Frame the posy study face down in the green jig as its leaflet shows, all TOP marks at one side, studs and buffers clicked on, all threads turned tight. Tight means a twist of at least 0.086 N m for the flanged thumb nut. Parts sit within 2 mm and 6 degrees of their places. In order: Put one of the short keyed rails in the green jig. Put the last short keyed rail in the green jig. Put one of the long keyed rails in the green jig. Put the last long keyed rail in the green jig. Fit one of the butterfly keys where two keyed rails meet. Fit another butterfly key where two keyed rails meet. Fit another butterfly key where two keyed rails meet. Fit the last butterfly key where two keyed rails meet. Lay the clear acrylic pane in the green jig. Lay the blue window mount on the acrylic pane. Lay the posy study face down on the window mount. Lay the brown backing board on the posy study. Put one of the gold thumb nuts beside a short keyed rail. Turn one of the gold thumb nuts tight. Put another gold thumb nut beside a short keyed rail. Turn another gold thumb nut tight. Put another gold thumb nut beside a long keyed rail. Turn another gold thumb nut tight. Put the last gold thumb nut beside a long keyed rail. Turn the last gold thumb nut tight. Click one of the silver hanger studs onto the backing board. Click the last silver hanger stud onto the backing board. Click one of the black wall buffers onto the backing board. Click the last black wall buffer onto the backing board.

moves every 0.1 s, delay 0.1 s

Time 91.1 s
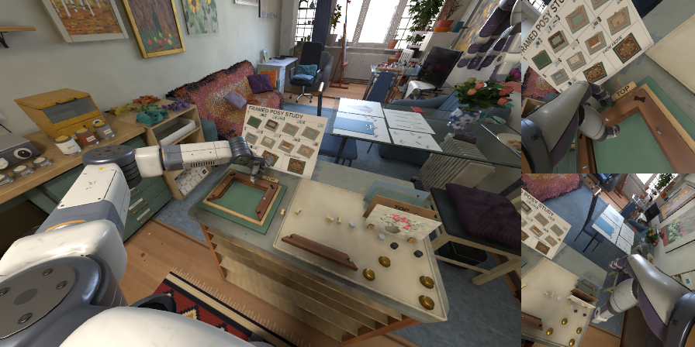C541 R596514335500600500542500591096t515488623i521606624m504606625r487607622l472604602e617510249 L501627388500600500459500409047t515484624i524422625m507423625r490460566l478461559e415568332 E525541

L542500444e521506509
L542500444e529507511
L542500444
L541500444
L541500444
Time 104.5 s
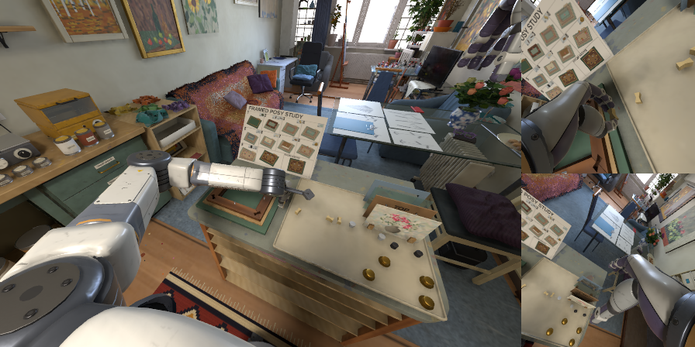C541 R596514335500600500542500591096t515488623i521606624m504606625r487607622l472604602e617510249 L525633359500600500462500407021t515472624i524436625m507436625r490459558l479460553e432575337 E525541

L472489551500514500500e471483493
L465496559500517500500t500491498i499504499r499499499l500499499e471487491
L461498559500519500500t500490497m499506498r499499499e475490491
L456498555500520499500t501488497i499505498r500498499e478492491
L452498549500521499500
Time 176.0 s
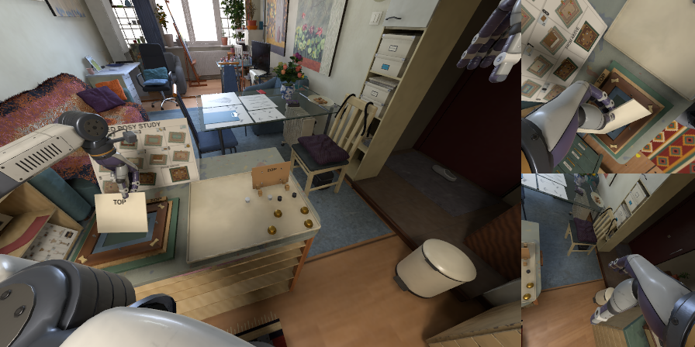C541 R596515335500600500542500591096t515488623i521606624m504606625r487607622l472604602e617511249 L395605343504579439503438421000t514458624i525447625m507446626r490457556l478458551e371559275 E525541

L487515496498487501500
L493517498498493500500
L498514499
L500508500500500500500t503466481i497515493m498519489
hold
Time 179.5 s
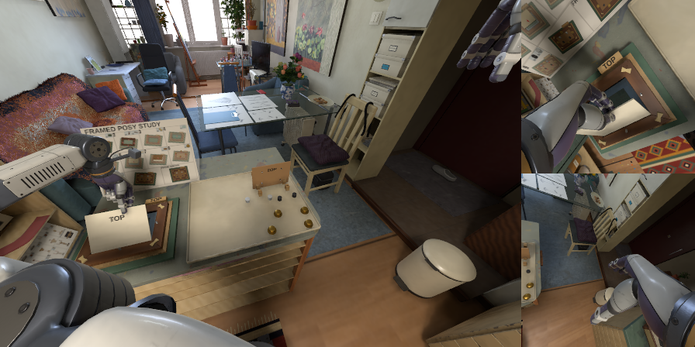C541 R596515335500600500542500591096t515488623i521606624m504606625r487607622l472604602e617511249 L389619340515577437526436428000t514461625i523445625m507445626r490457556l478458551e371559272 E525541

Lt500508499r500500504l501503503
Lt501505500i501497500m500497500r500501504l500501504
Lr500503504l500501503
L499502502r500503504l500500505
L498504506r500501505
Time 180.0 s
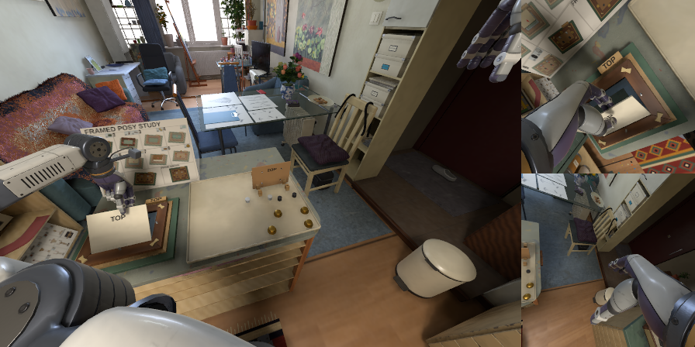C541 R596515335500600500542500591096t515488623i521606624m504606625r487607622l472604602e617511249 L390619340515577437526436428015t515468624i524438625m507437626r490459561l478460554e371559272 E525541

L497508510l501500504
L496513513r500500502
L496517514r500500501
L497519514
L497521511
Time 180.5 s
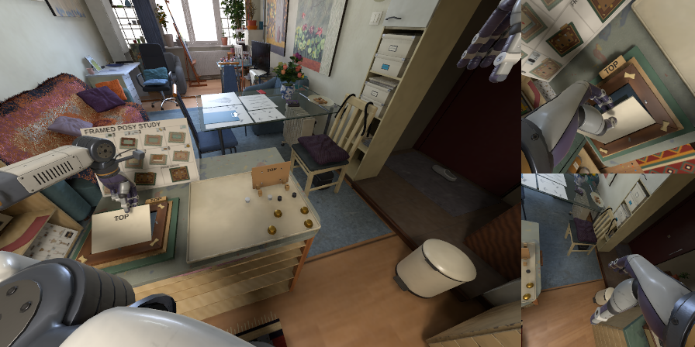C541 R596515335500600500542500591096t515488623i521606624m504606625r487607622l472604602e617511249 L388624345515576437526436428015t515468624i524439625m507438626r490460566l479461559e372558278 E525541

L497522509
L498520508
L498515507
L498507507
L498500507
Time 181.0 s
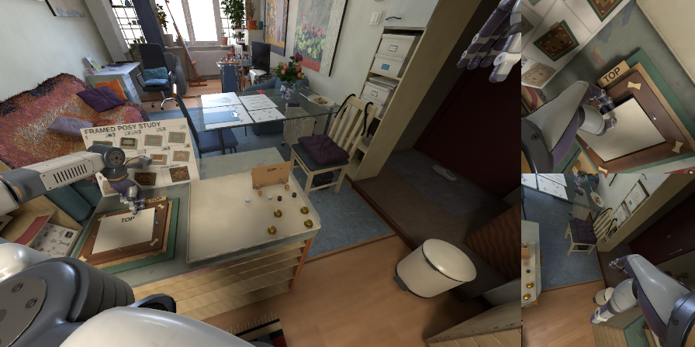C541 R596515335500600500542500591096t515488623i521606624m504606625r487607622l472604602e617511249 L387634350515576437526436428015t515468624i524439625m507438626r490460566l479461560e374557284 E525541

L498490507
L498479506
L499474504
L499477502
L500485501
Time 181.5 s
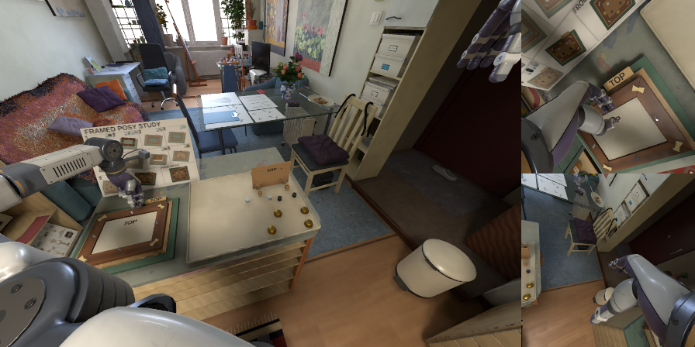C541 R596515335500600500542500591096t515488623i521606624m504606625r487607622l472604602e617511249 L386628353515577437526436428015t515468624i524439625m507438626r490460566l479461560e374557286 E525541

L500493501
hold
hold
hold
hold
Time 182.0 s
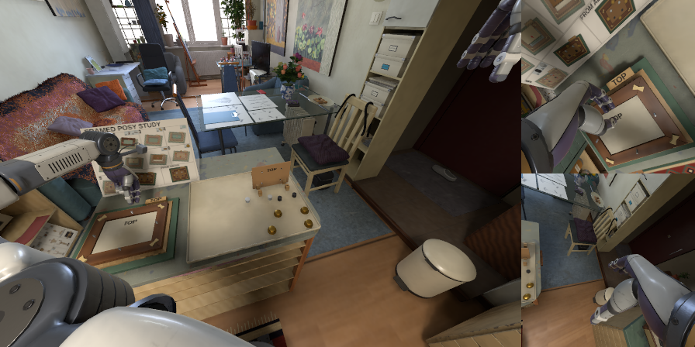C541 R596515335500600500542500591096t515488623i521606624m504606625r487607622l472604602e617511249 L386624354514577437526436428015t515468624i524439625m507438626r490460566l479461560e374557285 E525541

L509498502502500501500t500501500i500499500m500499500
L519497506504500501500e501503500
L535494511508500502500e501503502
L549491515512501502500e502501505
L560489518514501503500e504498511
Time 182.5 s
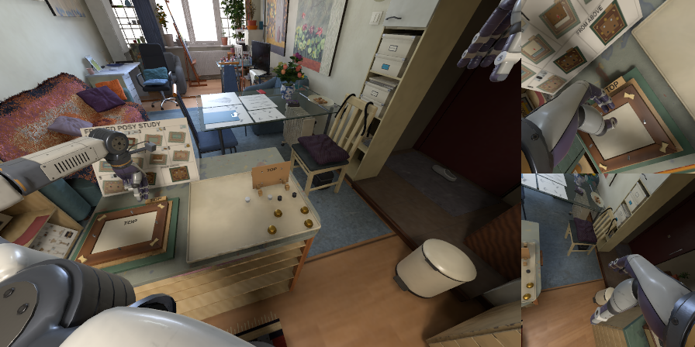C541 R596514335500600500542500591096t515488623i521606624m504606625r487607622l472604602e617511249 L393623356513580442527441424016t515469624i524438625m507437626r490460566l479461560e374558286 E525541

L565489520514501503500
L566489520514501503500
L566489520513501502500
L567489521513501502500
L566489521512501502500
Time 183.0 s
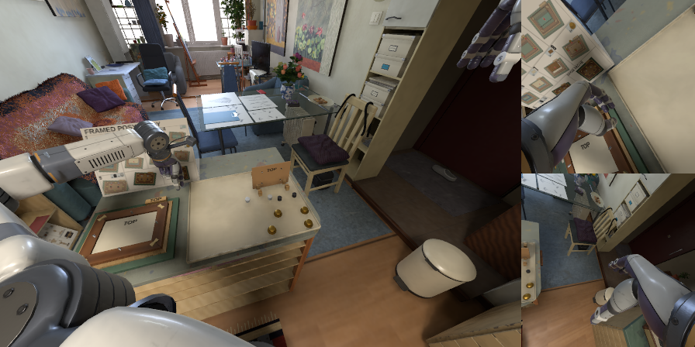C541 R596514335500600500542500591096t515488623i521606624m504606625r487607622l472604602e617511249 L429617368507593465528465411017t515469624i524438625m507437626r490460566l479461560e378556296 E525541

L567489521511501502500e530490542
L567489521510500501500e535488544
L566489521510500501500e540487543
L566490521509501502500e545489542
L566489521508501502500
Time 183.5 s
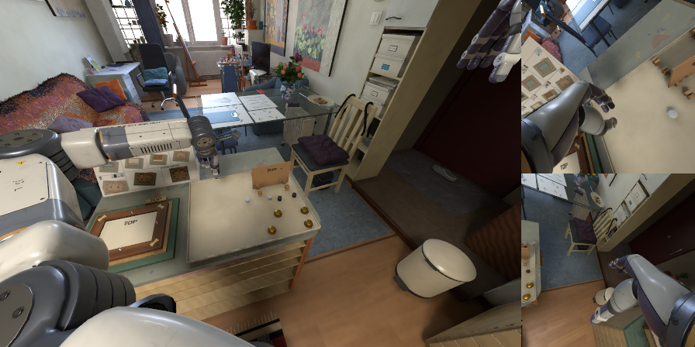C541 R596515335500600500542500591096t515488623i521606624m504606625r487607622l472604602e617511249 L463612380504599483528483406017t515469624i524438625m507437626r490460566l479461560e395551318 E525541

L566490521507501501500
L567490521507500501500
L566490521506500501500
L566490521505501501500e563492523
L565490521505501501500
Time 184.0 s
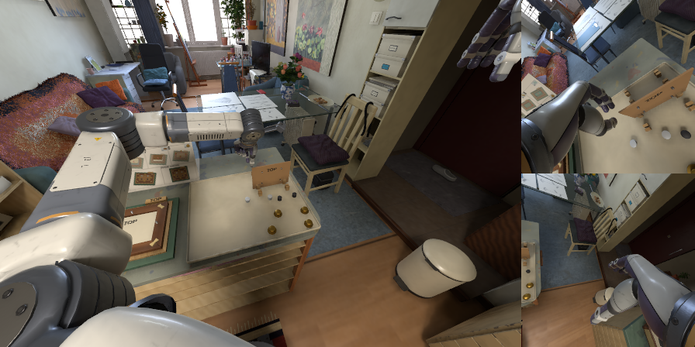C541 R596514335500600500542500591096t515488623i521606624m504606625r487607622l472604602e617511249 L493607390501600494528494404017t515469624i524438625m507437626r490460566l479461560e423547336 E525541

L558493519504500500500
L549499516503500500500
L532508511
L518514506502500500500
L505514503
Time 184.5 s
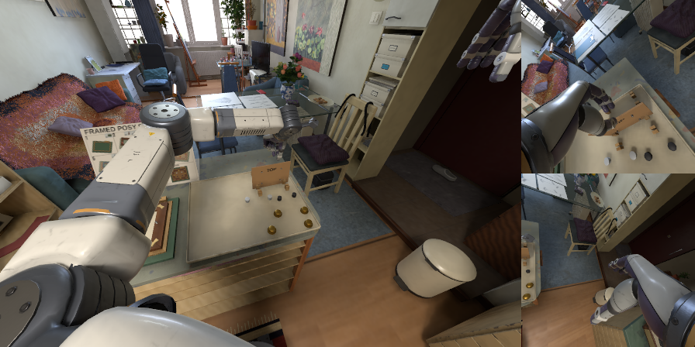C541 R596515335500600500542500591096t515488623i521606624m504606625r487607622l472604602e617511249 L521607399500600499527499404017t515469624i524438625m507437626r490460566l479461560e450547342 E525541

L501510501
L500506500
L500502500
hold
hold
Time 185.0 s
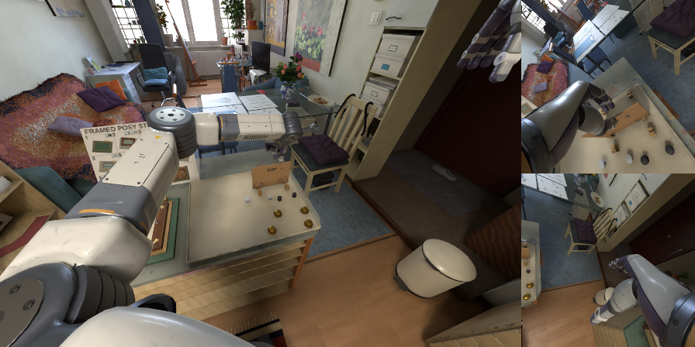C541 R596514335500600500542500591096t515488623i521606624m504606625r487607622l472604602e617511249 L522610400500600500527500404017t515469624i524438625m507437626r490460566l479461560e453550342 E525541

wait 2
Le498515501
Le496524501
Re500502500 Le497528500
Le499527499
L500500500e500527498
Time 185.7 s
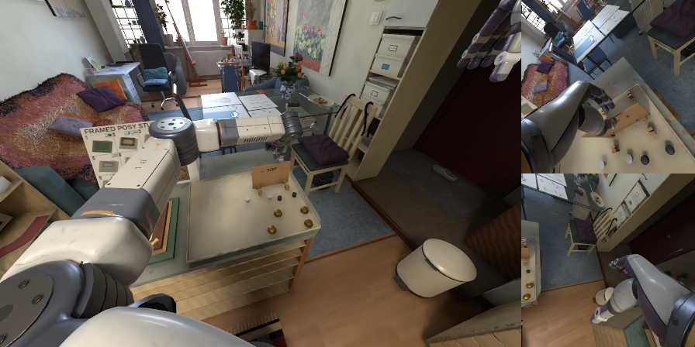C541 R596514335500600500542500591096t515488623i521606624m504606625r487607622l472604602e617511250 L522610400500600500527500404017t515469624i524438625m507437626r490460566l479461560e452557342 E525541

Le502529497
Le504526497
Le505526496
Le504521496
hold
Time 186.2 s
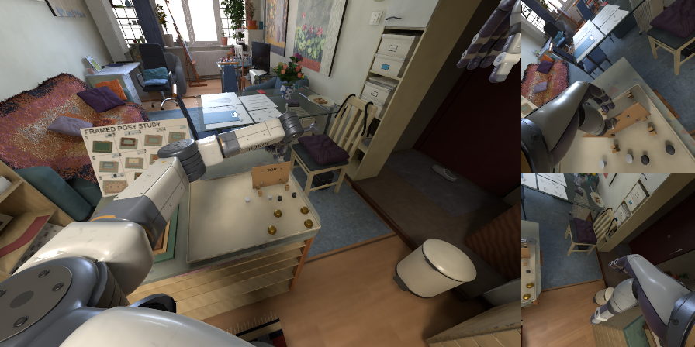C541 R596515335500600500542500591096t515488623i521606624m504606625r487607622l472604602e617511250 L522610400500600500527500404017t515469624i524438625m507437626r490460566l479461560e453571341 E525541

hold
hold
L500504500
L500509500
L499514500
